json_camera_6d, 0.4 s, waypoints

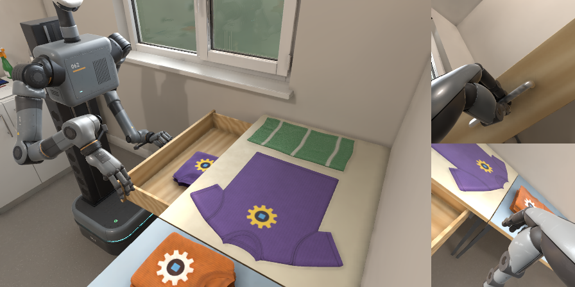R -338 137 971, 1 82 57, 84 30 -45, 96, tips 17 -13 122, 29 106 123, 6 107 125, -18 107 121. L -244 22 1493, 76 62 -17, -35 61 71, 0, tips 16 -38 122, 24 -48 124, 6 -46 121, -13 -48 120. Base. Camera 911, -2 -82 -57
{"right": {"position": [-0.338, 0.137, 0.971], "rotation": [0.543, -0.485, 0.686, 0.840, 0.299, -0.453], "gripper": 0.096, "thumb": [0.017, -0.013, 0.122], "index": [0.029, 0.106, 0.123], "middle": [0.006, 0.107, 0.125], "ring": [-0.018, 0.107, 0.121]}, "left": {"position": [-0.244, 0.022, 1.493], "rotation": [-0.544, 0.485, -0.685, -0.347, 0.614, 0.709], "gripper": 0.000, "thumb": [0.016, -0.038, 0.122], "index": [0.024, -0.048, 0.124], "middle": [0.006, -0.046, 0.121], "ring": [-0.013, -0.048, 0.120]}, "base": [0.000, 0.000, 0.000]}

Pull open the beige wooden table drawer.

{"right": {"position": [-0.340, 0.137, 0.970], "rotation": [0.543, -0.486, 0.685, 0.840, 0.298, -0.454], "gripper": 0.096, "thumb": [0.017, -0.013, 0.122], "index": [0.029, 0.106, 0.124], "middle": [0.006, 0.107, 0.125], "ring": [-0.018, 0.107, 0.121]}, "left": {"position": [-0.256, 0.016, 1.497], "rotation": [-0.542, 0.488, -0.684, -0.347, 0.611, 0.711], "gripper": 0.000, "thumb": [0.022, -0.072, 0.104], "index": [0.022, -0.030, 0.114], "middle": [0.006, -0.042, 0.119], "ring": [-0.013, -0.044, 0.118]}, "base": [0.000, 0.000, 0.000]}
